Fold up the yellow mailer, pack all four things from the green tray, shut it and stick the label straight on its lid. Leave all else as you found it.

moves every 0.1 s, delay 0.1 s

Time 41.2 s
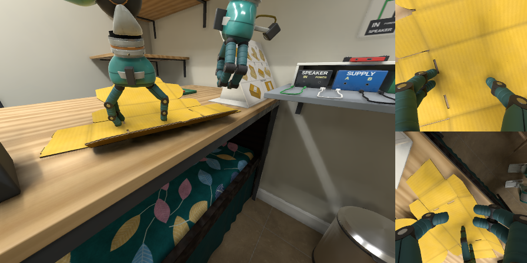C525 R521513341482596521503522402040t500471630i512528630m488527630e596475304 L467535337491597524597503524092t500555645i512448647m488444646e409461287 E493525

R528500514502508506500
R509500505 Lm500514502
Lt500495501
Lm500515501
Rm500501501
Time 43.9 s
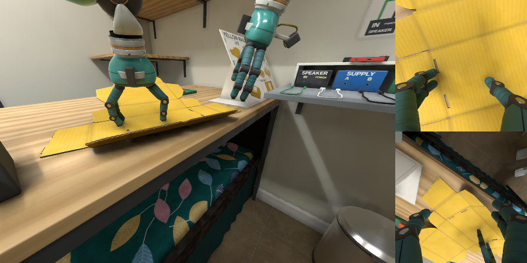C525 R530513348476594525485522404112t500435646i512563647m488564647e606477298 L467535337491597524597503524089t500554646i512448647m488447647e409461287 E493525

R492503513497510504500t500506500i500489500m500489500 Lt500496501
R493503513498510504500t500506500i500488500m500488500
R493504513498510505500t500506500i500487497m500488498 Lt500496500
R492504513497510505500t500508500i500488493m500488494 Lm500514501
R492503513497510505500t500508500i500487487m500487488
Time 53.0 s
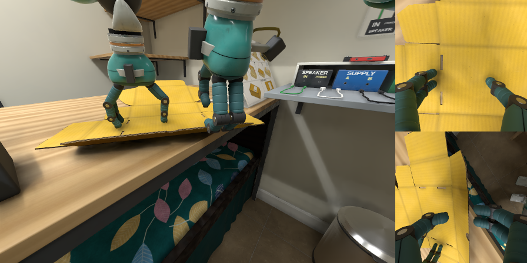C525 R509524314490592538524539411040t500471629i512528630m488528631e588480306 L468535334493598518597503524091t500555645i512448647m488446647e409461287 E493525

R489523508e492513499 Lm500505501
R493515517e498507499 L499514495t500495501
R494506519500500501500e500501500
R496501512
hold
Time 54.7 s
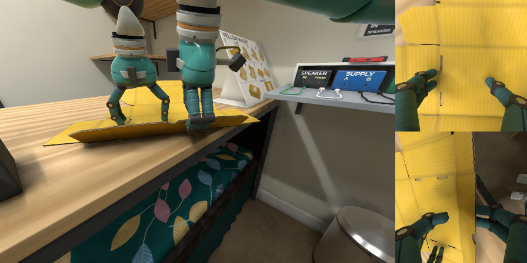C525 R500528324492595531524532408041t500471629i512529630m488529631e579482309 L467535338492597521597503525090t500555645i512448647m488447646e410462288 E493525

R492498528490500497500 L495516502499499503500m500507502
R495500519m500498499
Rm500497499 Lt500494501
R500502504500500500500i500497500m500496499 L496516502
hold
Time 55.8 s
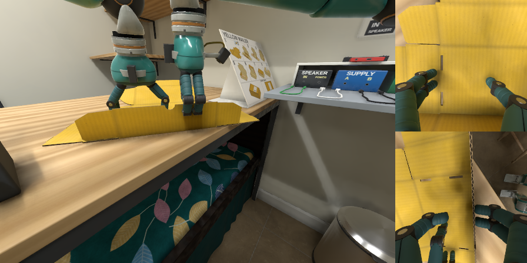C525 R498527333496598517524518404040t500471629i512528631m488528630e573480310 L467535338492598518597503526091t500555646i512448647m488448647e410462287 E493525

R501502502500500500500 L500516487492501499500m500505502
L500516488492501499500
L500516488493501500500m500503501
Ri500499500m500498500 L500516490495500500500
hold
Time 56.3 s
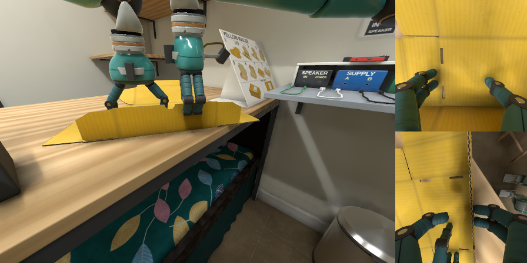C525 R498527334496599517524517404039t500471629i512527631m488527631e573480310 L468535334495599509597503524088t500553646i512448647m488449647e410463287 E493525

Lm500502501
Ri500499500 L499516494497501501500t500496501
Ri500501500m500499500 Lt500497501m500501501
hold
R501502501501500500500
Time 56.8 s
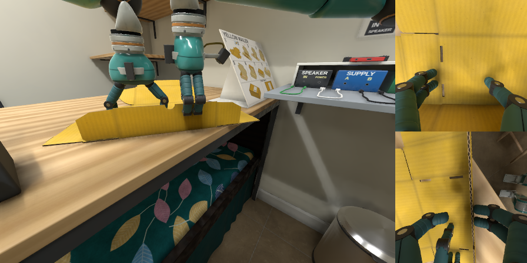C525 R498527334496599517524517404040t500471629i512527631m488527631e573480310 L468535334496600508597502525087t500553646i512448647m488449647e410463287 E493525

R504502495505499501500 Lt500498501m500500501
R507503487510497502500
R508507482513497503500 Lt500499500
R508511480512498503500 Lm500499501
R506515481509499503500 Lt500499500
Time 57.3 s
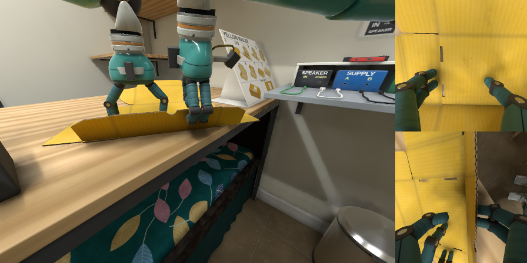C525 R500528328491595531526533409040t500471629i512528631m488527631e579481308 L468535334496600508597502524087t500553646i512448647m488449647e410463287 E493525

R504515486506500503500m500500499 L499515494t500500501m500498500
R502510492503500501500m500501500 L499510497t500501501
L499505501
L498503509502500503500t500501500m500497500
L496502518506498504500t500501500m500498500
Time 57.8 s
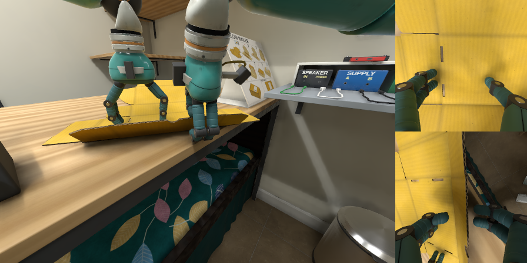C525 R502533323489591539526541412040t500471629i512528631m488527630e583485307 L468535335496600507597502524089t500554646i512448647m488448647e410463287 E493525

L494503522508497505500m500499500
L494503521508498505500m500501500
L496507512
L498511502501499502500
L498514498
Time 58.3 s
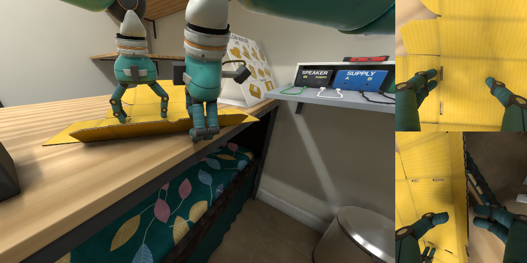C525 R502533323489591539526541412040t500471629i512528631m488527631e583485307 L466535343491598519596503527090t500555645i512448647m488447647e412463288 E493525

L499517497
L498518497
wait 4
Lt500499501
R499500502
hold
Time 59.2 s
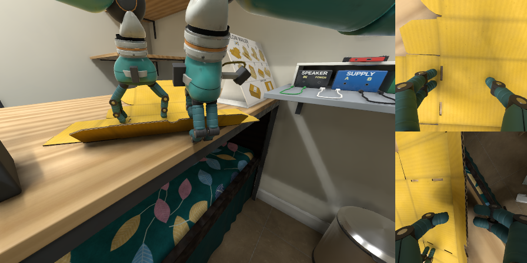C525 R502533323489591539526540412040t500471629i512528631m488527631e583485307 L466535343491598520596503527090t500555645i512448647m488446646e412463288 E493525

Lm500501502
R500501502
Lm500502502
R500499503 L498518497
R497492509498500499500 Lt500499501
R495485517495501498500
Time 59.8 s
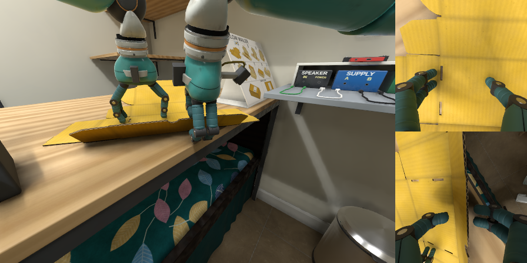C525 R502533323489591539526540412040t500471629i512528631m488527631e582485307 L466535343491598520596503527090t500554645i512448647m488446647e412463288 E493525

R493485523492500498500
R492489526489500497500
R492494528489500497500
R492500528490500497500 Lm500503501
R492506527490500497500
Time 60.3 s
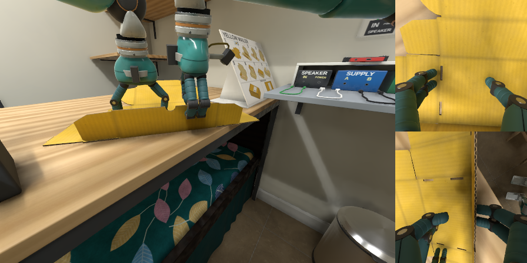C525 R499527334493597524527524407042t500471629i512530631m488530631e575480309 L466535343491597520596503527090t500554646i512448647m488446647e412463288 E493525

R493511525491500498500i500497499m500497499
R494514522493500498500i500495498m500496498
R496512517495501498500m500495498
R500493504500501500500i500494499m500494499 L498518497
R503473492506500501500i500492499m500492499
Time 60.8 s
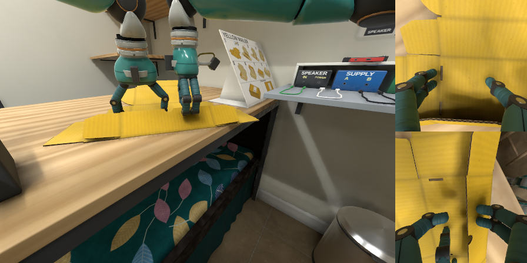C525 R496530343498600508528508404044t500471629i512532631m488532631e565480310 L466535343491597520596503528090t500554646i512448647m488447647e412463289 E493525

R507461483506500501500i500493499m500494499
R512460481503502502500m500496499 Lm500503501
R526473497502506505500i500501500m500500501 Lt500498501
R540488515502510508500i500503501m500502501
R547497524502513510500m500503501
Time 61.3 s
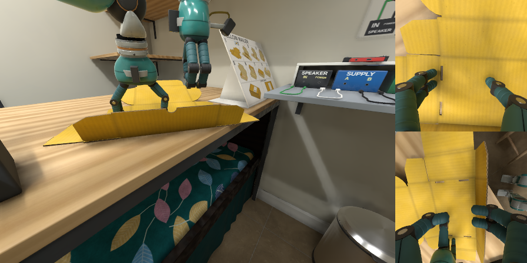C525 R502513338493599515523516404037t500471629i512524630m488525630e576472310 L466535343491598520596503528090t500555646i512448647m488447647e412463289 E493525

R548498525503513511500
R547498525503513511500i500501500
R543499524503512510500i500501500 Lm500504501
R526500516502507506500
R508501506
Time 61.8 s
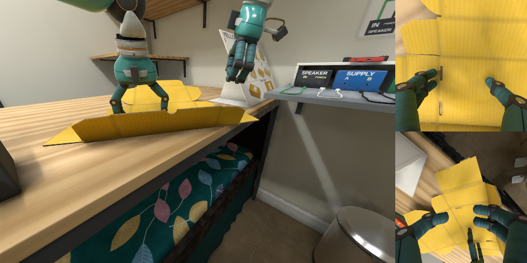C525 R527511351478595524496524403040t500471629i512527631m488527631e602475301 L466535343491598520596503528090t500554646i512448647m488446647e412463288 E493525

R500501502
Lt500498500
R500502502500501500500
R497505507498507501500 L498516497
R494507511495514503500 L498514498498500501500
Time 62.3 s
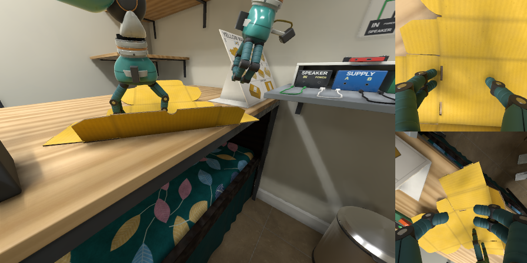C525 R530510352477594525493524403040t500471629i512528631m488528631e604475299 L466535343491598520596503528090t500554645i512448647m488446646e412463288 E493525

R493508513494516505500 L498512499
R494509514495517505500 L498510499
R494509514495517504500 L499508500499499500500m500504501
R494508513495516504500 L499506501
R494508513495516505500e491501504 Lm500505501
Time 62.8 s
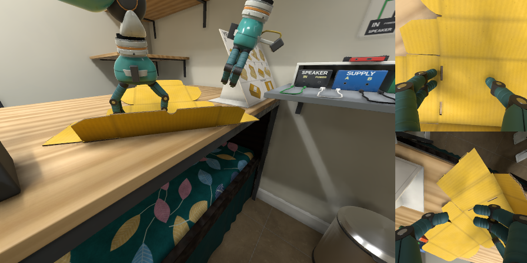C525 R527514358477595523463513408040t500471629i512528631m488528631e598477302 L466535343491598519596503528090t500554645i512448647m488446647e412463288 E493525

R494508513495517505500 Lt500498501
R494508513495517505500 L499506500500500500500
R494509513495516505500
R494509513495516504500
R494509513495516504500
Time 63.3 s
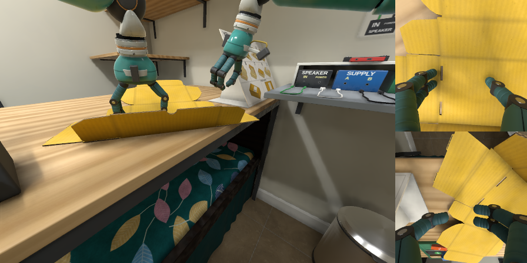C525 R523518365475594521436500424040t500471629i512528631m488528631e592479305 L466535343491598519596503528090t500554646i512448647m488447647e412463288 E493525

R494509513495516505500
R494509513495517505500
R494509513495517505500
R494510513495516504500
R495515512495515504500
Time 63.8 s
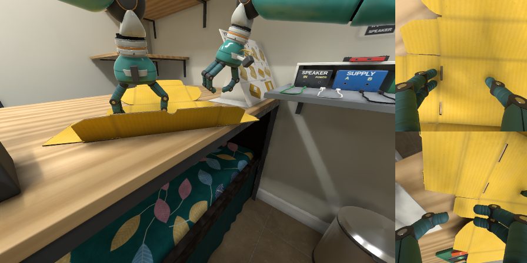C525 R520523372473594520415486448040t500471629i512528631m488528631e585482307 L466535343491598520596503528090t500554646i512448647m488447647e412463288 E493525

R495521510496513504500
R498525506498508502500
R499525502
R500520501
R500515501500500500500 Lt500498500
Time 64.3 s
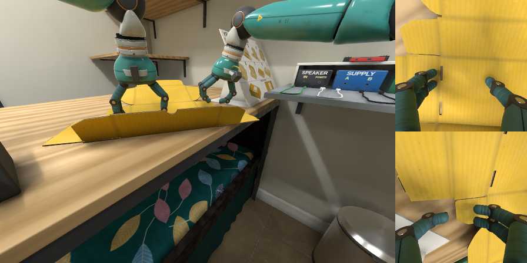C525 R518533376472594519408479466040t500471629i512528631m488528631e581486307 L466535343491598519596503528090t500554646i512448647m488447647e412463288 E493525

R500509500
hold
hold
R500503496
R500504490
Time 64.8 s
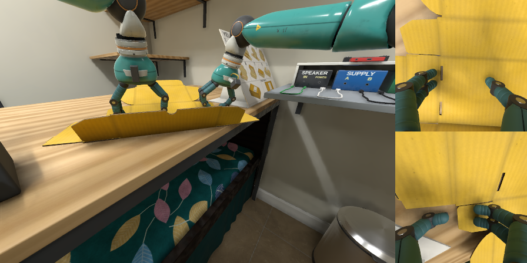C525 R518537376472594520408479466040t500471629i512528631m488528631e581488307 L466535343491598519596503528090t500554646i512448647m488447647e412463288 E493525

R503504486500503501500t500499501
R505504484499506501500t500499502 Lm500506501
R507503483499507500500 Lm500506500
R507504482499507500500 Lm500506500
R507504481499507500500t500498502
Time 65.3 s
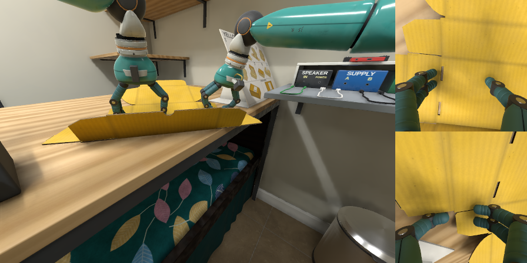C525 R520537369473594523406480474039t500472629i512528631m488528631e588490304 L466535343491598519596503528089t500554646i512448647m488447647e412463288 E493525

R507501482499507500500 Lt500498500
R506488491
R504473500499500500500
R503468500501494499500t500500499 Lt500499500
R504475495503488496500 Lm500504501
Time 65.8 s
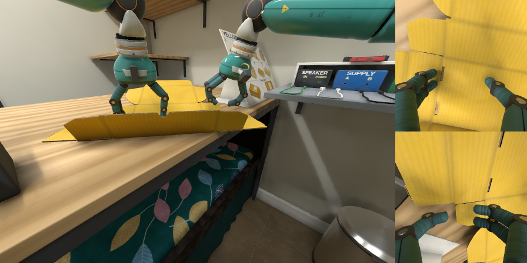C525 R523529364475594524404480479041t500470631i512528631m488528631e594487302 L466535343491598520596503528089t500554645i512448647m488448646e412463288 E493525

R504484491504485495500t500501499
R504490489504484495500
R504493488504483494500
R504494488504483494500
R504494488504484495500
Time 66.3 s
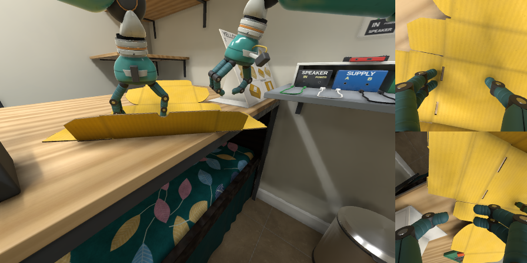C525 R526521358477594524414492450040t500471630i512528631m488528631e598482302 L466535343491598519596503528089t500554645i512448647m488448646e412463288 E493525

R504494488504484495500
R504494488504483494500 Lt500500501
R504494488504483494500 Lm500503502
R503494488504484495500
R503494488504484495500
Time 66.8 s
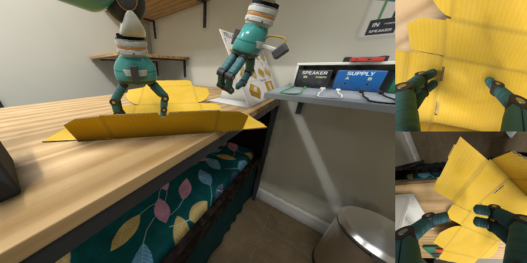C525 R528518350479594526434506425040t500471630i512528631m488528631e603479300 L466535343491598520596503528089t500554646i512448647m488448647e412463288 E493525

R504493488504484494500
R504493488504484494500
R504494488504484495500 Lt500501500
R504494489504483495500 Lm500502500
R504494489504483494500
